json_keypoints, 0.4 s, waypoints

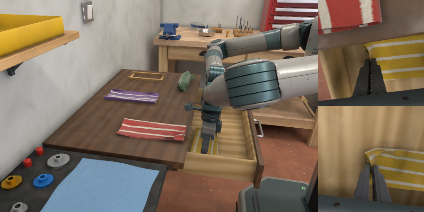R 491 17 710, 5 9 -99, 0 100 9, 8. L 492 224 710, 6 1 -100, -1 -100 -1, 3. Base. Camera 492 1058 1333, 19 -88 -45, -98 -21 1
{"right": {"points": [484.0, 6.8, 829.2, 490.6, 3.4, 708.6, 490.6, 31.1, 711.0]}, "left": {"points": [485.7, 222.0, 829.5, 492.3, 212.1, 709.5, 492.5, 235.0, 709.8]}, "base": [0.0, 0.0, 0.000]}

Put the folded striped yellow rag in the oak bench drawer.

{"right": {"points": [484.2, 3.9, 829.4, 490.1, -12.3, 708.2, 490.2, 35.9, 711.4]}, "left": {"points": [486.7, 222.5, 829.3, 492.5, 207.5, 708.9, 492.8, 245.4, 710.1]}, "base": [0.2, -0.2, 0.000]}
